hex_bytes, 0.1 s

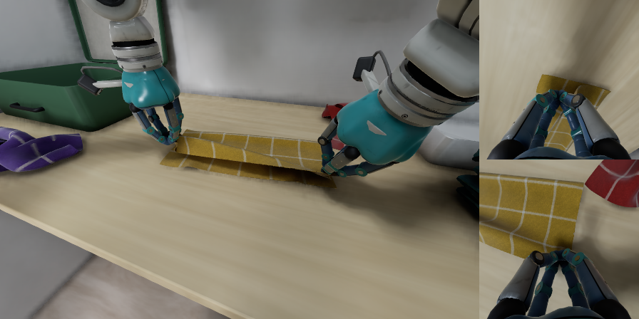R 146 167 214, -9 90 42, 66 37 -65, 0, tips 0 -5 122, 5 0 123, 0 7 126, -6 0 127. L -141 164 301, 3 100 9, -80 -3 60, 0, tips 0 5 125, 5 0 124, 0 -5 122, -8 0 124. Base. Head 2 36. Camera 1009, 0 59 81, 100 0 0

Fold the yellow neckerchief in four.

7FB810835800800800FFF8008008008008008008008008008008008007E580E844800800800FFF800800800800800800800800800800800800800800800800800
